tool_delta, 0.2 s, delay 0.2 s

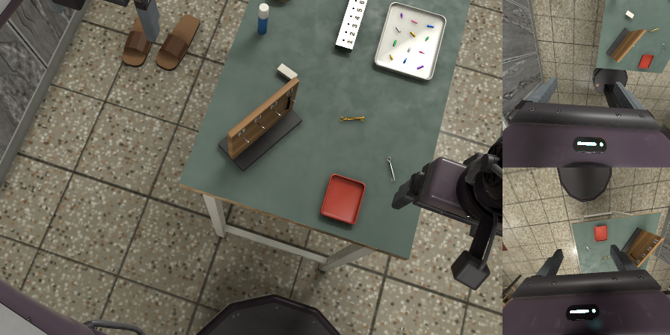R 245 600 110, -1 100 1, -94 -2 35, 92. L -165 514 333, 0 100 0, 95 0 -31, 110. Camera 925, 2 96 27, 100 -2 0

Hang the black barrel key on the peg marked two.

R477525532486495541462 L500500500500500500500
